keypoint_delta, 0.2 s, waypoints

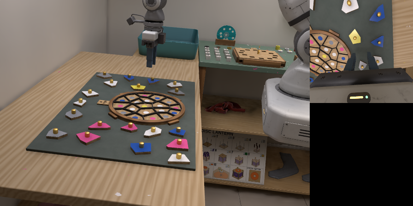R 9 335 1167, 1 100 0, 28 0 96, 32. Camera 447, 3 39 92, 100 -7 0

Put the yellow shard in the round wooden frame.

R465541490497500501497501501
